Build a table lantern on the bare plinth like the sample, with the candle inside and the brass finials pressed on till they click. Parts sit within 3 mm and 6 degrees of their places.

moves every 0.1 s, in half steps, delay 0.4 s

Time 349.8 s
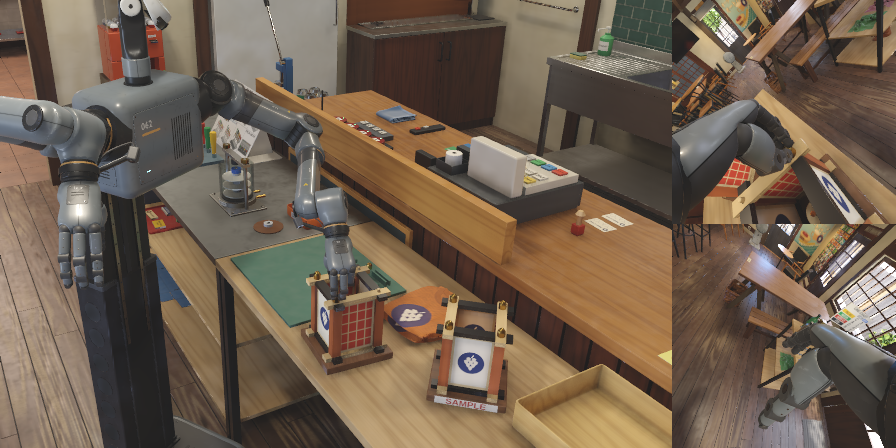C526 R402647509500600500518500402096t517487622i529606623m506607625r482607621e315599567 L504729618501600499475501597002t515461622i524444624m506441626r486457556e479665729

Lt502496499i500502499m500508496r500501503
Lt501497499i500501500m500506497r500501503
Lr500501503
L501502502i500501500r500501503
L501498502t501495499
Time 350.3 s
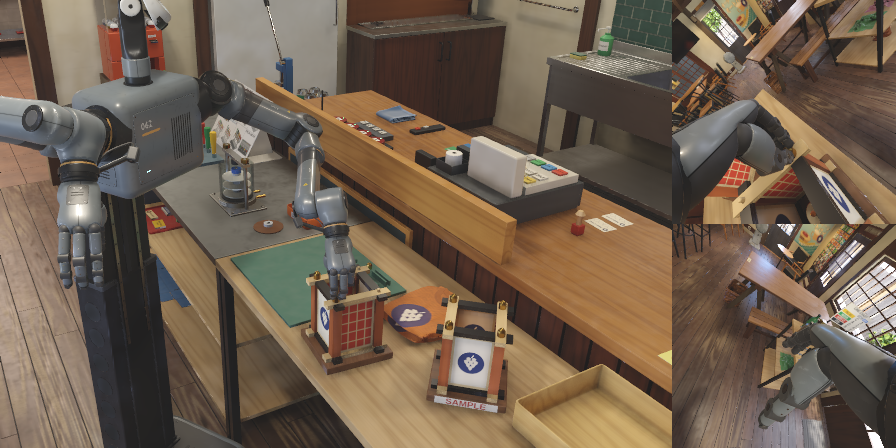C526 R402648509500600500518500402096t517487622i529606623m506607625r482607621e315599567 L504729618501600499475501597004t516464623i524446624m506442626r487458558e479665729

L501494502i500500499
L501490502501498502500
L500490500
L498494501500500500500
hold
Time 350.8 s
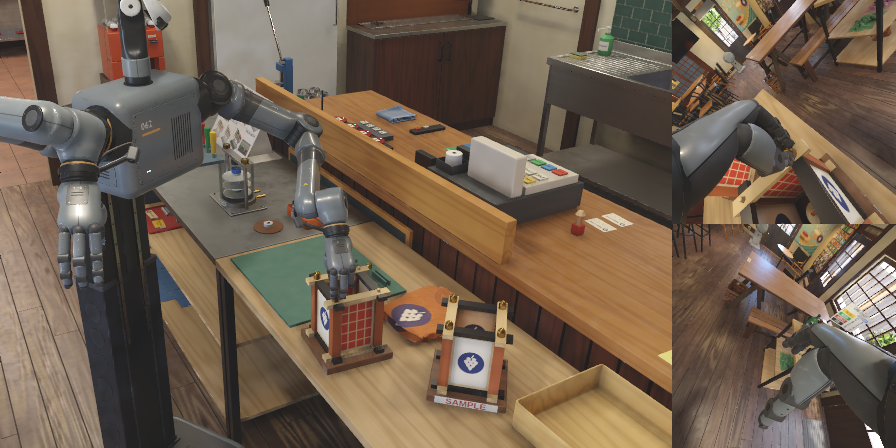C526 R402648509500600500518500402096t517487622i529606623m506607625r482607621e315599567 L504728618501600499475501597005t516466623i524446624m506443626r487460563e479664729

hold
hold
Lt500495499i500500501
hold
hold
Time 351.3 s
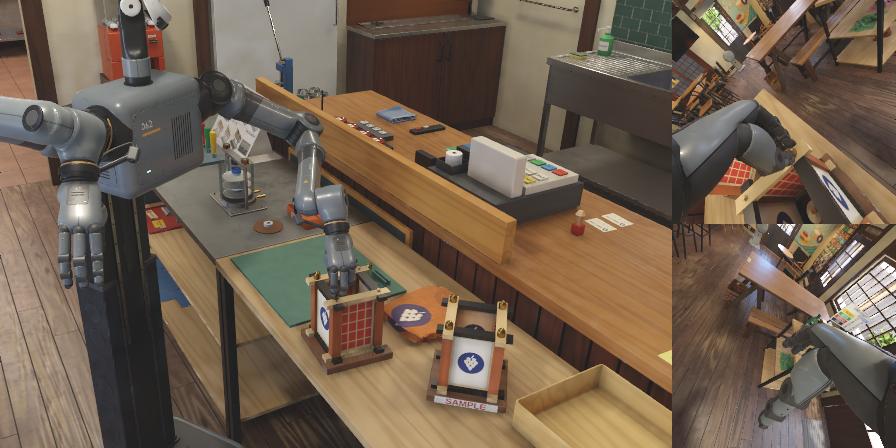C526 R403648509500600500518500402096t517487622i529606623m506607625r482607621e315599567 L504727619500600500474500597005t517466623i524445623m506443626r487460563e479664730

Lt500494498i500501500m500507497
L501500497
L503500496
L503502496
L504506498
L502508499
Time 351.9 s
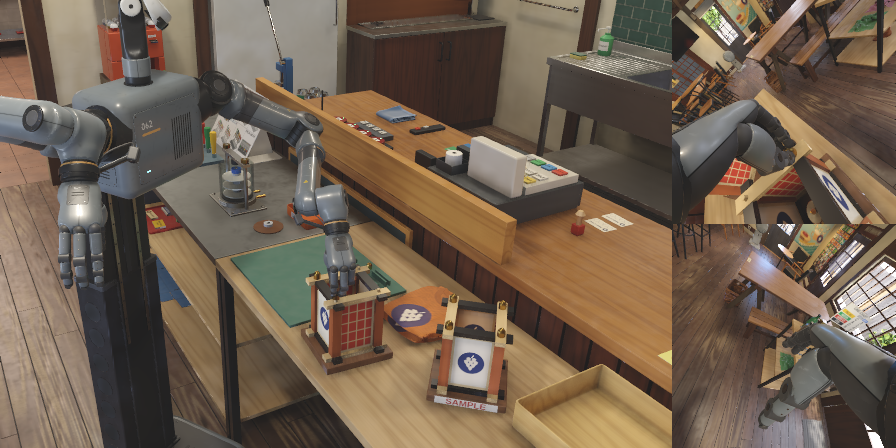C526 R403648509500600500518500402096t517487622i529606623m506607625r482607621e315599567 L504727619500600500474500597005t517466623i524445624m506442626r487460563e479664730

L500508500
L501508502
hold
Lt499494499m500507496
L500504500
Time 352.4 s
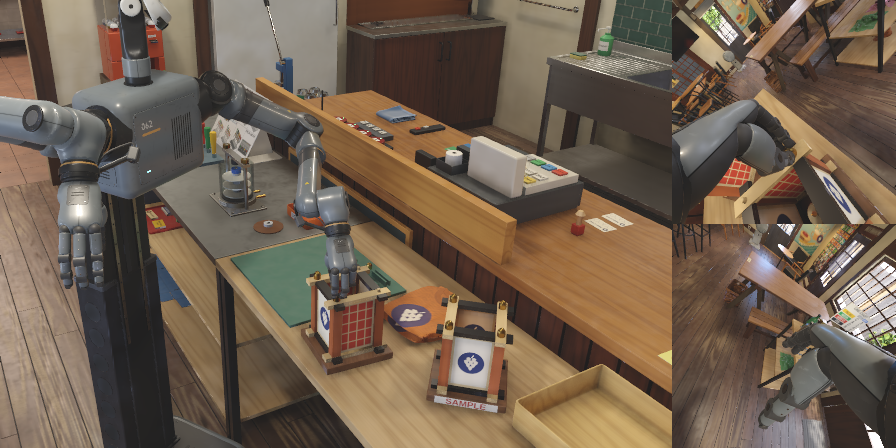C526 R403648509500600500518500402096t517487622i529606623m506607625r482607621e315599567 L504728618500600500474500597005t517466623i524445624m506443626r487460563e479664728

hold
Lm500508496
hold
hold
L501500502
